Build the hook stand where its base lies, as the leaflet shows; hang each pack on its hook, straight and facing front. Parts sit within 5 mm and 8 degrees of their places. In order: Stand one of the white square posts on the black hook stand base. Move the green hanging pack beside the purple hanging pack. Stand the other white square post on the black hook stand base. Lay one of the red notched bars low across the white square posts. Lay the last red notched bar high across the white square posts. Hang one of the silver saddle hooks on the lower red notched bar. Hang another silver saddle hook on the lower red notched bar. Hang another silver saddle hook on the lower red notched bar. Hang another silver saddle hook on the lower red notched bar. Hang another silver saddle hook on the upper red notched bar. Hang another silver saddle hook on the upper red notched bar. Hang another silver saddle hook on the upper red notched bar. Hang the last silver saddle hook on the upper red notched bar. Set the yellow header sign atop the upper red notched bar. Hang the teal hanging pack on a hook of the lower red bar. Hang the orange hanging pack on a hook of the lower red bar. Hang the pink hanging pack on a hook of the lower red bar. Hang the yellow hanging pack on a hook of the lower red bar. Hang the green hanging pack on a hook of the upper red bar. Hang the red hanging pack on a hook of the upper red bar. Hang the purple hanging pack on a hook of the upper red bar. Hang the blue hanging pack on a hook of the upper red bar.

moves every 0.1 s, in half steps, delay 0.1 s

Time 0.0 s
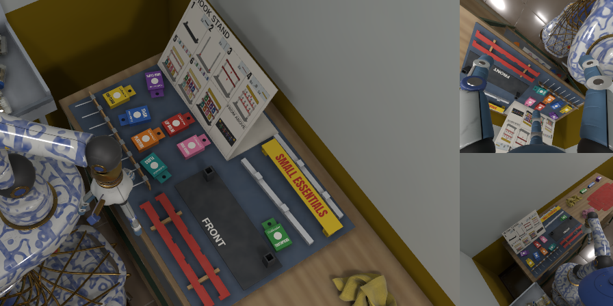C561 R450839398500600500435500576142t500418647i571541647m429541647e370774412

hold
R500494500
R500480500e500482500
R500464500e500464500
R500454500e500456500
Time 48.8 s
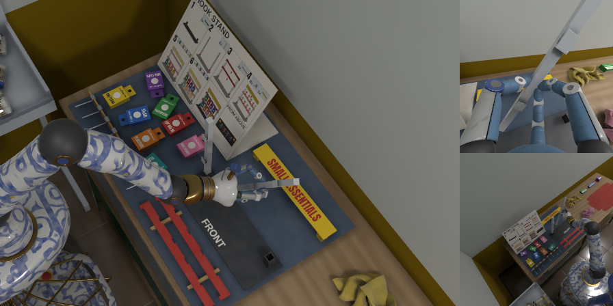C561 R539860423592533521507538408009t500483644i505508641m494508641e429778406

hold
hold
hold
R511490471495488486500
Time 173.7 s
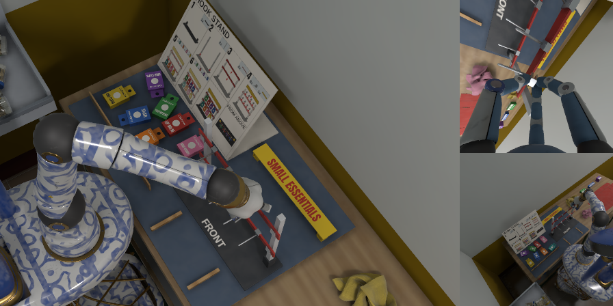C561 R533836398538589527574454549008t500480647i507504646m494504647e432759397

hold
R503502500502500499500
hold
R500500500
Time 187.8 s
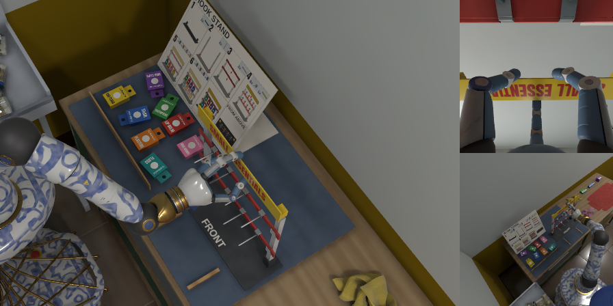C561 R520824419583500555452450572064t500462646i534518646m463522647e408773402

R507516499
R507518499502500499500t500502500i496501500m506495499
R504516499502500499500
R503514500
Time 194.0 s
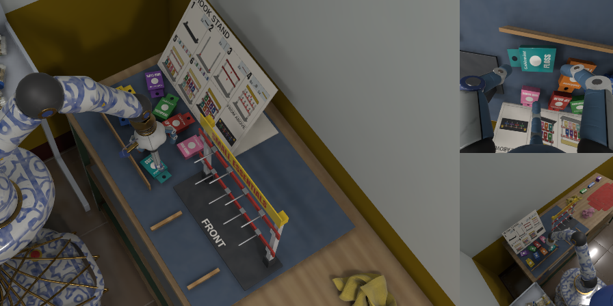C561 R468899467516599503478500598090t500447647i545526646m454527647e414777433

R502532499
R500528497500500500500
R499526498
R500516500
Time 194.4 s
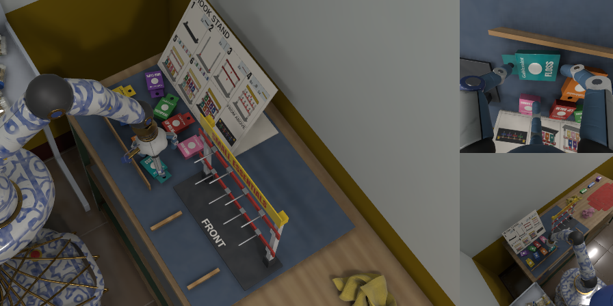C561 R468906467516599503478500598090t500447647i545526647m454527647e418781435

hold
hold
Rt500503500i497499500m502499500
Rt500508500i493496500m507496500
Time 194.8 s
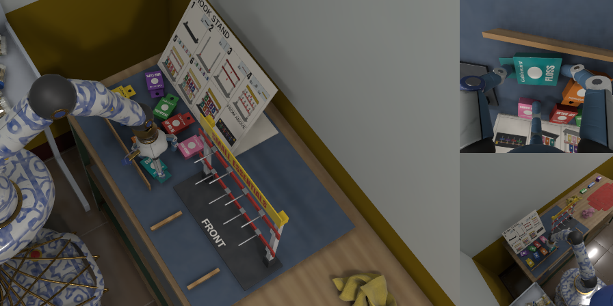C561 R468909467516599503478500598090t500447647i545526646m454527647e419782436

Rt500501500i498499500m502499500
Rt500505500i494496500m507496500
Rt500505499i494496499m506496499
Ri493496499
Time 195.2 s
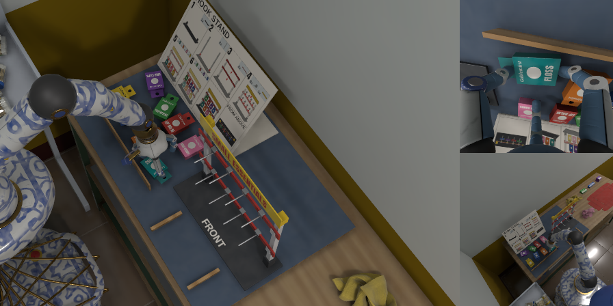C561 R468909467516599503478500598079t500452647i541524647m459524647e419782436

Rt500506499i494496499m505497499
Rt500506500i494494500m504498500
hold
hold
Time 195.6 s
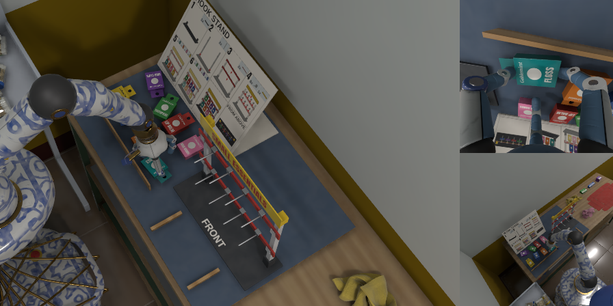C561 R468909467516599503478500598071t500454647i538524646m465520646e419782436

hold
R512500506
R523500513t500504499i496495499
R519500511t500501500i499498500
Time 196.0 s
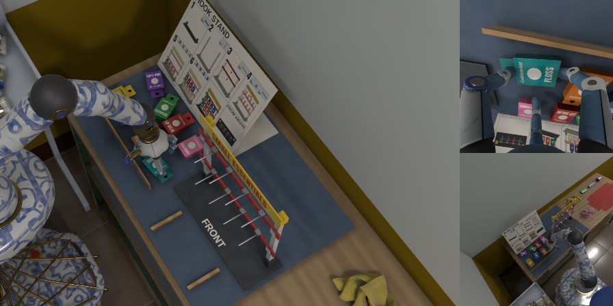C561 R470909468516599503478500598070t500454647i538524647m467519646e419783436

Rt500499500i501500500m499500500
Rt500499500i501501500m498501500
Rt500498500i502501500
Rt500498500i502501500m497502500
Rt500494500i506502500m493504500
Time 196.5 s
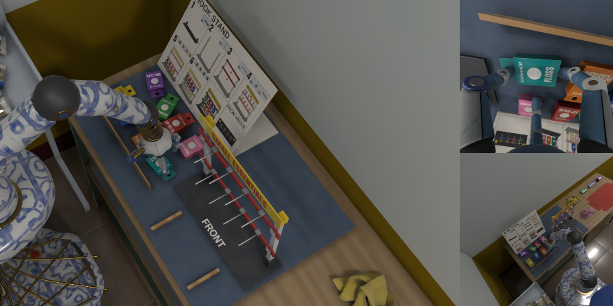C561 R472909469516599503478500598074t500452647i540525647m465520646e420784436

Rt500492500i507502500m490506501
Rt500492500i505501500
Rt500498500
Rt500502500m497502500
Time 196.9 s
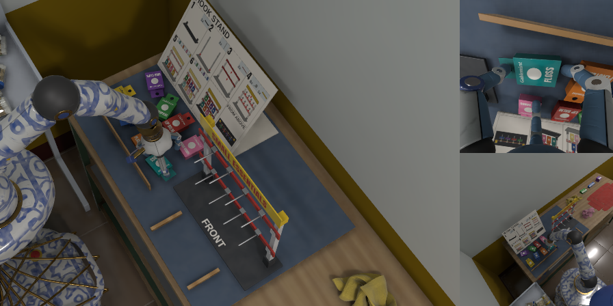C561 R472909469516599503478500598091t500444647i546527647m456525647e420784436

hold
hold
R497480500501504502500
R497464500501510504500t500502500i498499500m502499500
R493462498501524507500t500508500i493496500m507496500
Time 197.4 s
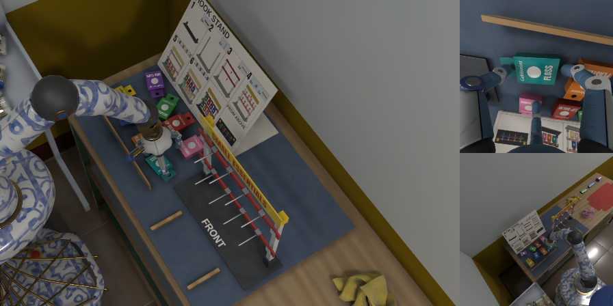C561 R471906469515599503480500598090t500447647i546527647m454527647e420783436

R491470495500538510500t500501500i499499500m501499500
R488480491500550513500t500510499i487492498m513493498
R487488490500554513500t500502500i499499500m502499500
R490494490500548513500t500505500i496497500m504498500
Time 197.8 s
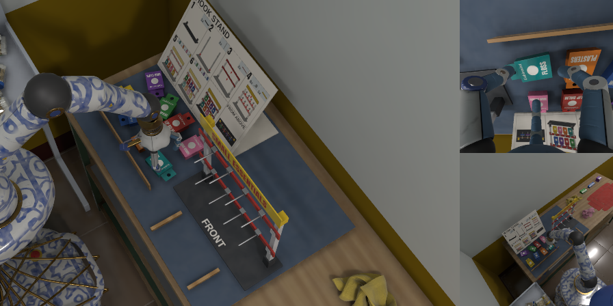C561 R469900467508600500510499599074t500454647i539522646m461522646e417780435

R494496492499538511500t500507499i492495499m508495499
R499498496499522508500t500519496i476486493m523486493
Rt500502500i497499500m503498500
R500500500500502500500t500496501i506504501m494504501
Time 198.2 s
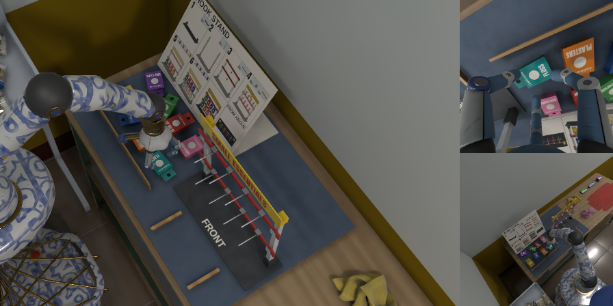C561 R468900466501600499533501594045t500466645i525514644m475514644e417781436

hold
hold
hold
hold
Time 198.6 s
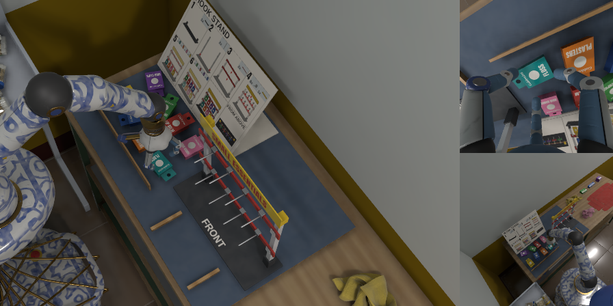C561 R468900466501600499534501594067t500459647i536521646m464521646e417781436

hold
R500516500
R497532500
R498538501
R500534500500498500500
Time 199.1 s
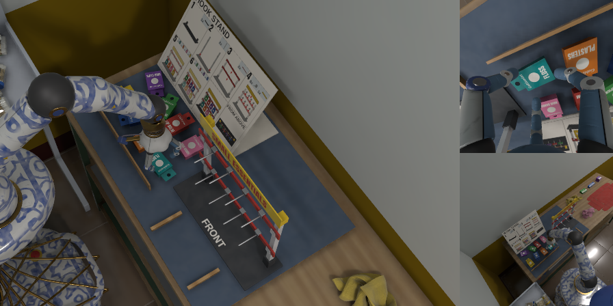C561 R467903466501600499534501594067t500459647i536521646m464521646e419782437

R500530500
R499526498
R499514498
hold
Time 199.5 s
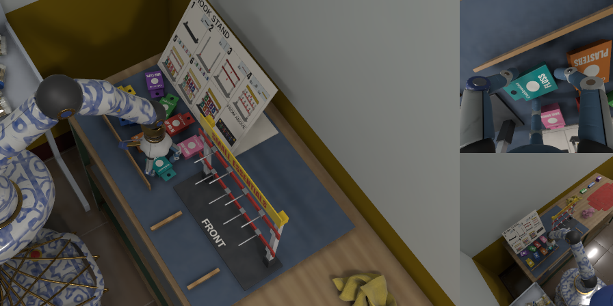C561 R467910466501600499533501594067t500459647i536521646m464521646e422786438

R500500500
Rt500503500i498499500m502499500
Rt500505500i496498500m504498500
hold
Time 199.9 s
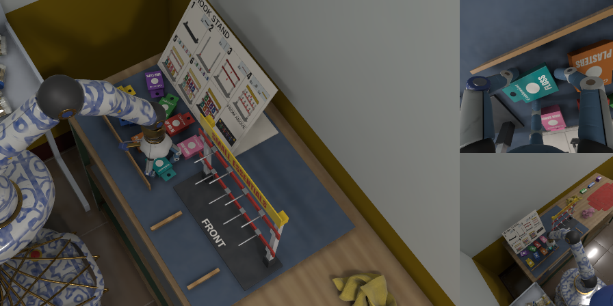C561 R467911466501600499533501594066t500460647i535521646m465521646e422786439

Rt500505500i496498500m504498500
Rt500501500i496498500m499500500
Rt500501500i499499500m501499500
Rt500504499i495496499m506496499
Rt500505499i496497499
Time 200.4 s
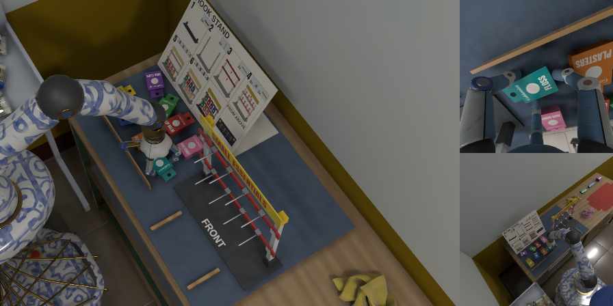C561 R467910466501600499533501594060t500463647i532519646m466520646e422786439

Ri495497499
Rt500505499i495498499
Rm505496499
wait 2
R500478497500498497500
R499456496504494495500
R499450488506484488500
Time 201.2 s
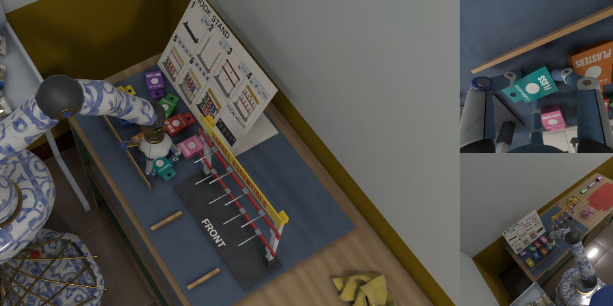C561 R468909466502600499532501595057t500464647i531518646m468519646e421785438

R501456479507472479500
R505462461507458469500
R507468447505448461500
R511474436503444455500
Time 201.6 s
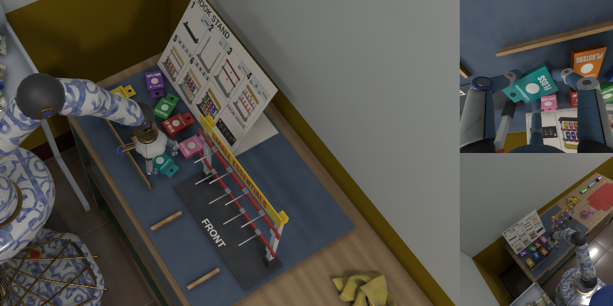C561 R468899461516599505512493599057t500464647i531518646m468519646e413776431

R513478429503442452500
R516484426502444450500
R518486425501446449500
R523490432501450446500
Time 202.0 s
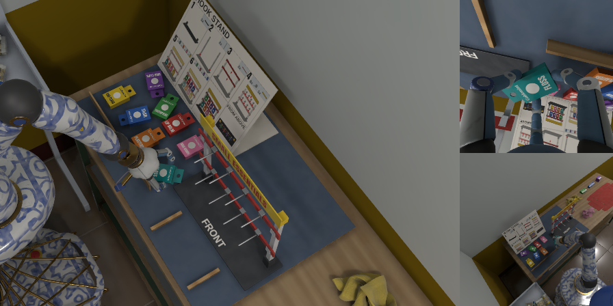C561 R472895447544588520468495595057t500464647i531518646m467519646e405770423

R527492433501454443500
R532496437502460440500
R535498445500464439500
R535500457500470442500
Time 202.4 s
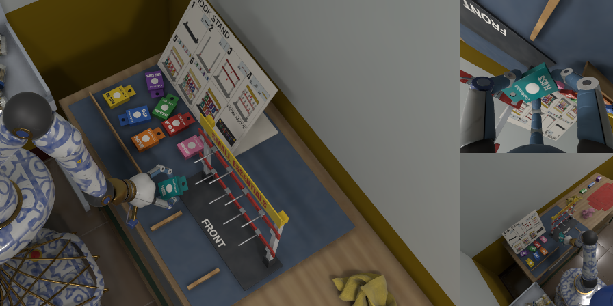C561 R477893434565565539439514578057t500464647i531518646m467519646e413774417

R535502470500478444500
R531504484499484453500
R526504495498490461500
R516502501499494476500
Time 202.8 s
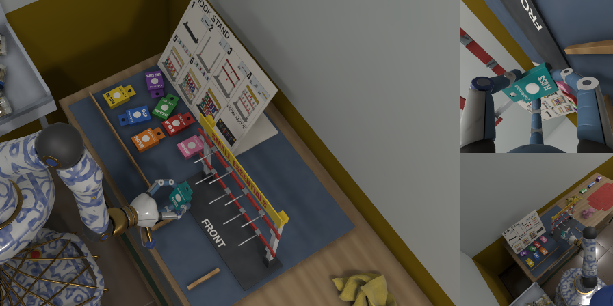C561 R484892427577538552436540566057t500464647i531518646m467519646e427789408

R508502501
R504500502500500497500
hold
R500500500502500499500
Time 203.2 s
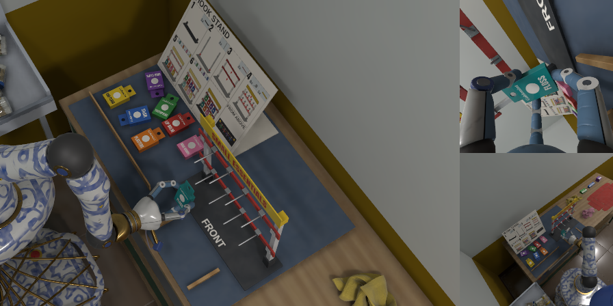C561 R486892427579530554439547563057t500464647i531518646m468519646e430794407

hold
hold
hold
Ri496499499m506495498
hold
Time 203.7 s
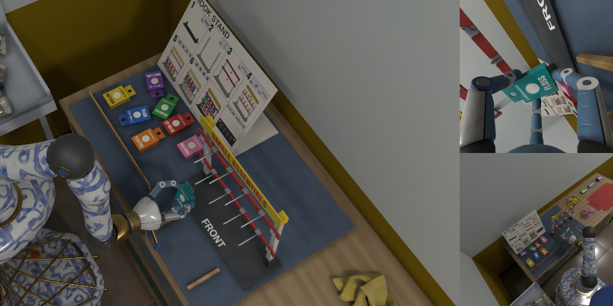C561 R486892427579529554439547564057t500464647i531518646m468519646e430794406

R501500502
Ri496498499m505496499
hold
hold
